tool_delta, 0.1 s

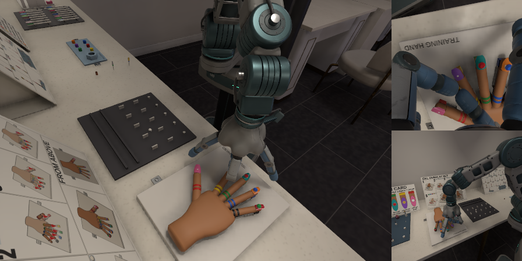R 133 455 340, 0 100 1, -28 1 -96, 2, tips 0 -10 128, 106 0 152, 0 11 128, -107 0 151. Base. Camera 510, 6 70 71, 100 -9 0

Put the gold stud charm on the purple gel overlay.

R501501506499500501498t500502498i498500501m500496496r503500502 B500500500
